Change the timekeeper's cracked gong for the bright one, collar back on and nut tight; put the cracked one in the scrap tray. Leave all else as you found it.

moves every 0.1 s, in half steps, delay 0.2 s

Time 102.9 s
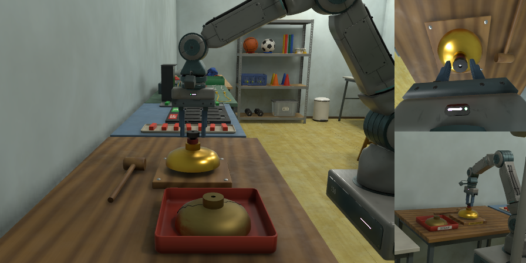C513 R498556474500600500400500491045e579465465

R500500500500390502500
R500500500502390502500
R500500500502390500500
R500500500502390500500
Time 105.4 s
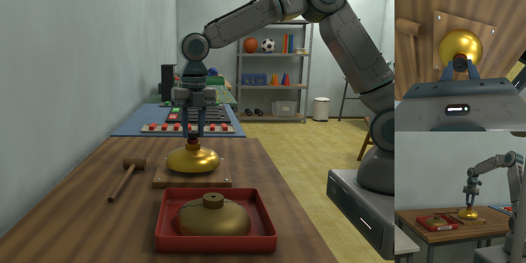C513 R498556475500600500596500528032e580466484

R500500498498608500500
R500500498498610500500
R500500498498610500500
R500500498498610500500
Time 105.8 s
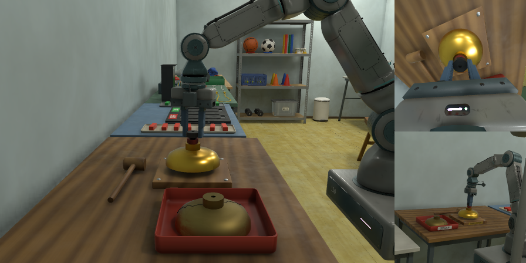C513 R498556475500600500593500463032e580465480

R500500498498610500500
R500500498498610502500
R500500498498610502500
R500500498497610503500
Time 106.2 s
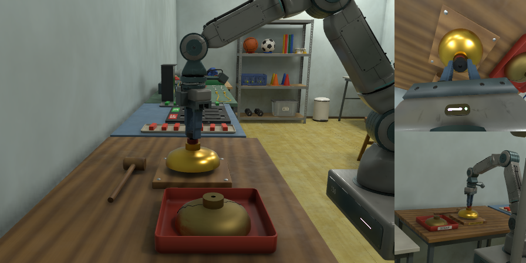C513 R498556475500600501540501408032e579465475

R500500498497610503500
R500500498498610502500
R500500498498610502500
R500500498497610503500
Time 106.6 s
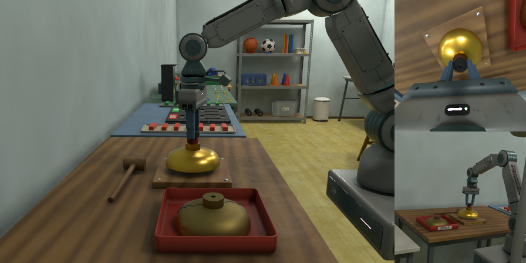C513 R498556475501600501464501407032e579465471

R500500498497610503500
R500500498498610502500
R500500498498610502500
R500500498498610502500
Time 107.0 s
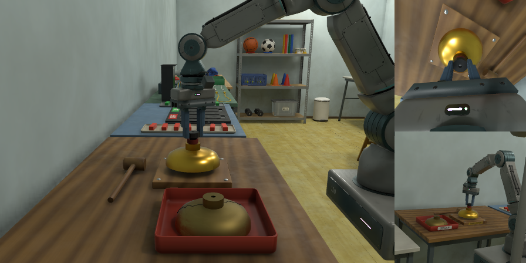C513 R498556475501600501409501459032e579465467

R500500498499610504500
R500500498499610504500
R500500498499606504500
R500500498499586504500
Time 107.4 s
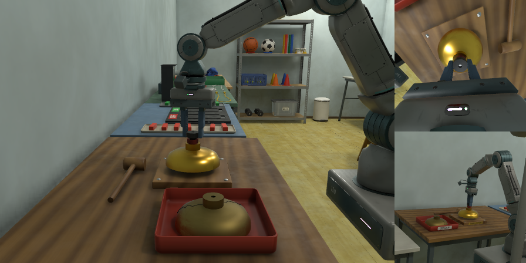C513 R498556475501600501406501534032e578465462

R500500498499560504500
R500500498501534504500
hold
hold
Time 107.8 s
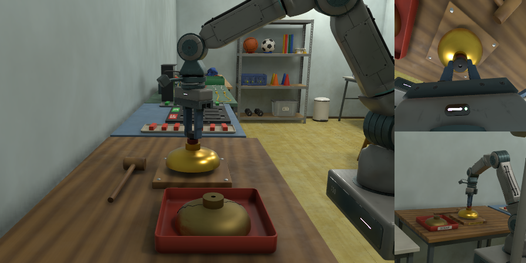C513 R498556475501600500442501581032e578466459

hold
R500500498500516502500
R500500498500526502500
R500500498500528502500
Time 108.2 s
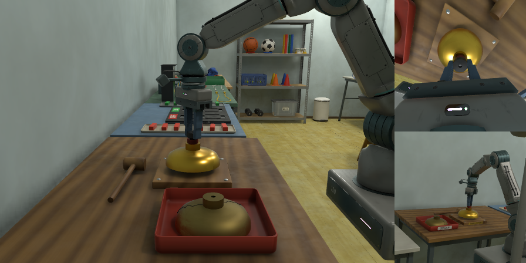C513 R498556475501600500446500584032e578466458

R500500498500526502500
hold
hold
hold
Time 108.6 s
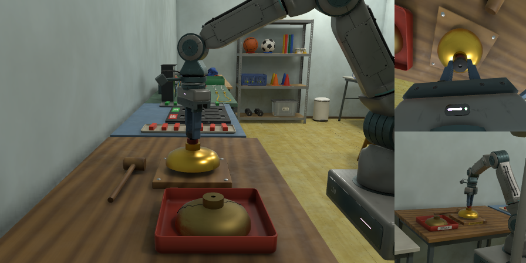C513 R498556475500600500459500591032e578466457

R500500498500506502516
hold
hold
R500500502500502500500
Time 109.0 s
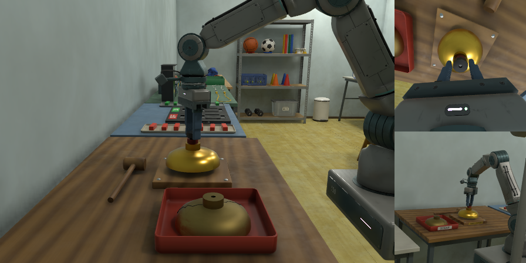C513 R498556474500600500462500593048e578466457

R500494502500500500503
R500482502
R500462502500500500511
R502440500
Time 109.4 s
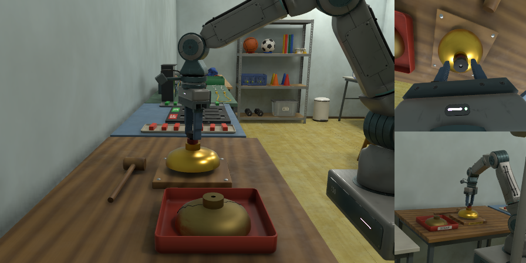C513 R498555474500600500463500593051e578466457

R508420498500500500513
R518410500
R531412501500500500511
R541422499
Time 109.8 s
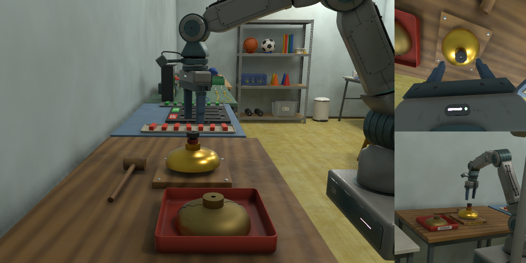C513 R499542474499600500463500593075e582463458

R540440497500500500504
R530462498
R518480498
hold
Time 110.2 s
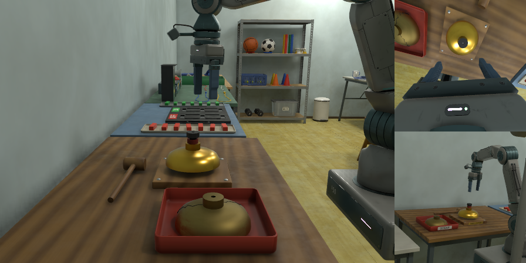C513 R506528474499600500463499593090e592458460

hold
hold
hold
hold
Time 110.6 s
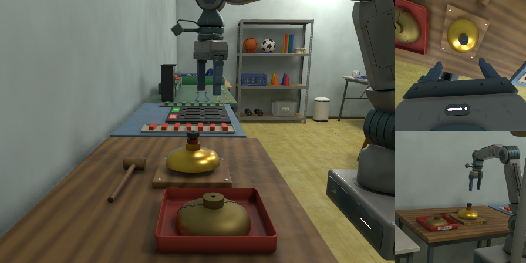C513 R508526474499600500463500593090e595457460

hold
hold
hold
hold
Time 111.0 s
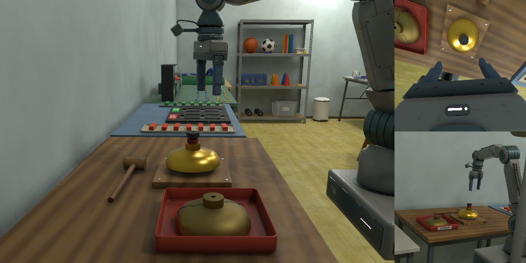C513 R508526474499600500463500593090e595457460

hold
hold
hold
hold
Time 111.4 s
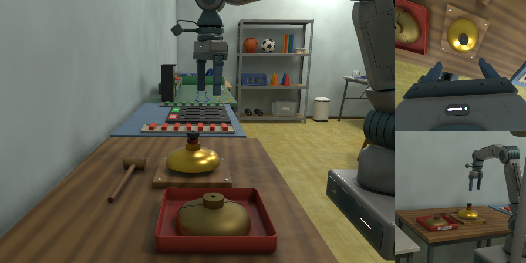C513 R508526474499600500463500593090e594457460

done
